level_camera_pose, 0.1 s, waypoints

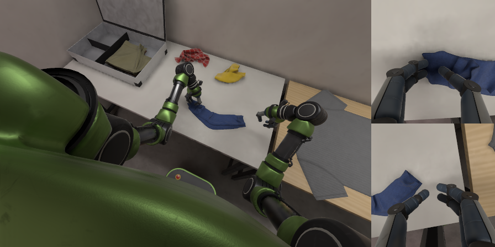R 407 654 322, 8 98 16, 81 3 -59, 14, tips 0 -16 146, 12 15 146, -12 15 146. L 48 758 513, -1 100 0, 78 1 -62, 20, tips 0 19 145, 12 -18 147, -12 -18 146. Base. Head 26 64. Camera 782, 0 90 43, 100 0 0
R602663330508598516581503441014t500500500i500500500m500500500 L512689378499600500578501438020t500500500i500500500m500500500 B500500500 E500500

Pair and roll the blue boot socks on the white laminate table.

R602663330507599515581503441014 L512690378499600500579501438020 B499500500
